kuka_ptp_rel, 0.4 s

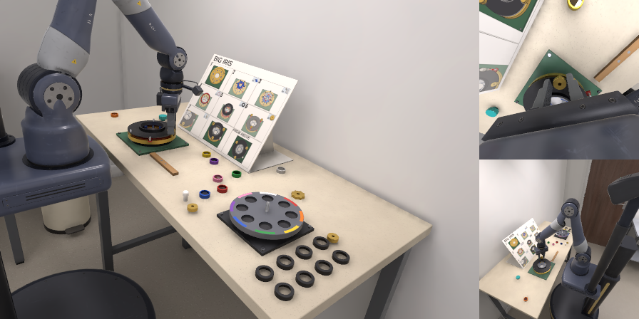R joints -6 28 111 0 40 42, 403 38 60, 1 0 -100, -58 -81 0, 32. Torso joints 488. Base. Camera -102 -898 468, 59 68 -43, 78 -61 9

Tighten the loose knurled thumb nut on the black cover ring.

PTP_REL {A1 -0.11, A2 -0.04, A3 -0.01, A4 -0.36, A5 0.22, A6 -51.00}
